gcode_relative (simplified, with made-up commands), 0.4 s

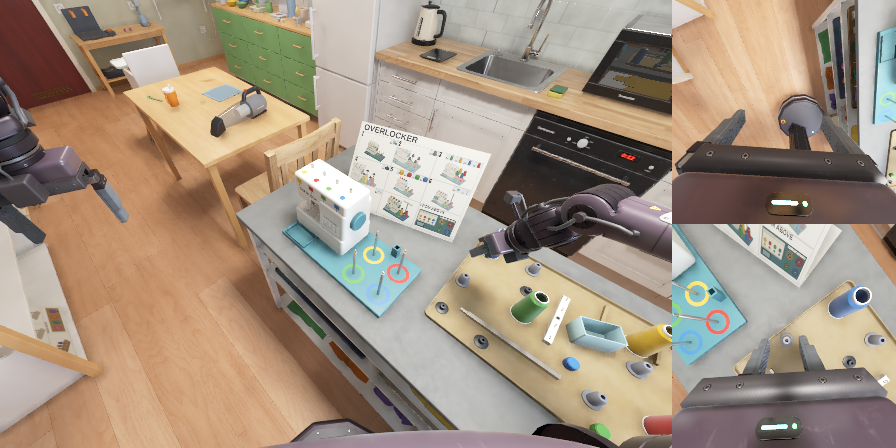R 501 -424 166, 40 6 -92, 14 -99 0, 42. L 466 383 397, -4 0 -100, 29 -96 -1, 110. Base. Head -6 48. Camera 133 -8 730, 66 -6 -75, -10 -100 0

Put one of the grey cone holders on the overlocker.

T1 G91 G1 X0.3 Y-0.9 Z-74.4 A-0.1 B-0.1 C4.2 S42.0
